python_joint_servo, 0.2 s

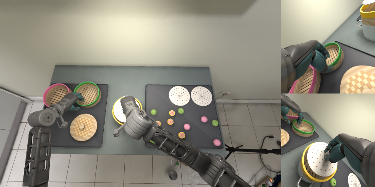R joints 12 11 -57 118 -9 -82 40, 386 67 170, 7 5 -100, 94 33 8, 3, tips 16 38 124, 25 58 125, 6 53 124, -11 44 56. L joints -19 19 14 111 45 -56 -32, 436 347 86, 13 -5 -99, -93 35 -14, 34, tips 15 -22 124, 21 -71 125, 4 -71 125, -12 -72 122. Torso joints 479. Base. Head 0 69. Camera 216 0 817, 36 0 -93, 0 -100 0
right.servo_j([0.206, 0.192, -0.992, 2.055, -0.163, -1.429, 0.703])
right.gripper.move(0.003)
right.move_thumb(0.016, 0.038, 0.124)
right.move_index(0.025, 0.058, 0.125)
right.move_middle(0.006, 0.053, 0.124)
right.move_ring(-0.011, 0.044, 0.056)
left.servo_j([-0.332, 0.336, 0.247, 1.946, 0.780, -0.975, -0.554])
left.gripper.move(0.034)
left.move_thumb(0.015, -0.022, 0.124)
left.move_index(0.021, -0.071, 0.125)
left.move_middle(0.004, -0.071, 0.125)
left.move_ring(-0.012, -0.072, 0.122)
torso.move(0.479)
base.move(0.000, 0.000, 0.000)
head.move(0.000, 1.200)

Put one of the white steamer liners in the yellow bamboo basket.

right.servo_j([0.180, 0.208, -1.002, 2.000, -0.182, -1.348, 0.726])
right.gripper.move(0.000)
right.move_thumb(0.016, 0.049, 0.120)
right.move_index(0.022, 0.049, 0.123)
right.move_middle(0.006, 0.051, 0.123)
left.servo_j([-0.333, 0.336, 0.247, 1.947, 0.781, -0.975, -0.554])
left.move_middle(0.004, -0.070, 0.125)
